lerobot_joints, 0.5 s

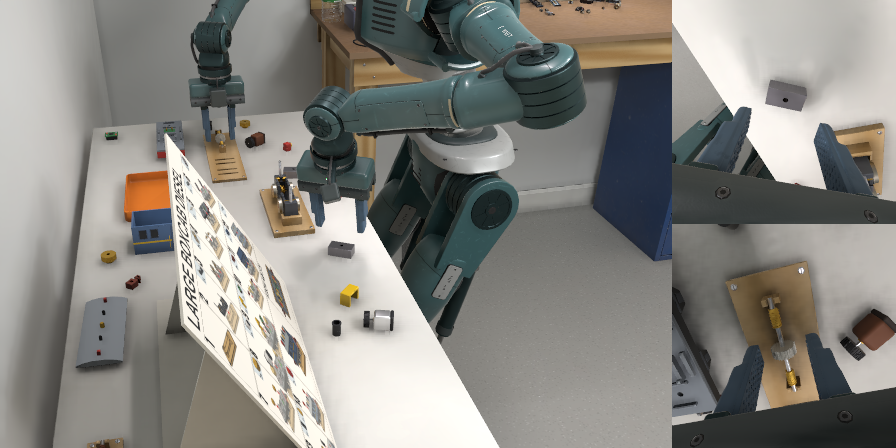R joints 83 44 -104 109 79 -74 156, 416 -178 880, 0 0 -100, -100 0 0, 40. L joints 58 89 -79 131 -90 71 -81, 265 306 914, -13 -22 -97, 86 -51 0, 58. Torso joints 436. Base. Camera 506 1295 1485, -20 -85 -49, -97 23 0
{"right_j1.pos": 83.0, "right_j2.pos": 44.3, "right_j3.pos": -104.3, "right_j4.pos": 108.5, "right_j5.pos": 78.6, "right_j6.pos": -73.8, "right_j7.pos": 156.2, "right_grip.pos": 36, "left_j1.pos": 57.7, "left_j2.pos": 89.1, "left_j3.pos": -79.2, "left_j4.pos": 131.2, "left_j5.pos": -89.6, "left_j6.pos": 71.4, "left_j7.pos": -80.8, "left_grip.pos": 53, "t1.pos": 435.7, "forward.pos": 0.0, "left.pos": 0.0, "turn_left.pos": 0.0}

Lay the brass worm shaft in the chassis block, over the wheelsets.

{"right_j1.pos": 82.3, "right_j2.pos": 44.2, "right_j3.pos": -104.5, "right_j4.pos": 108.1, "right_j5.pos": 78.0, "right_j6.pos": -73.2, "right_j7.pos": 156.2, "right_grip.pos": 0, "left_j1.pos": 57.7, "left_j2.pos": 89.1, "left_j3.pos": -79.2, "left_j4.pos": 131.2, "left_j5.pos": -89.6, "left_j6.pos": 71.4, "left_j7.pos": -80.8, "left_grip.pos": 53, "t1.pos": 435.7, "forward.pos": 0.0, "left.pos": 0.0, "turn_left.pos": 0.0}
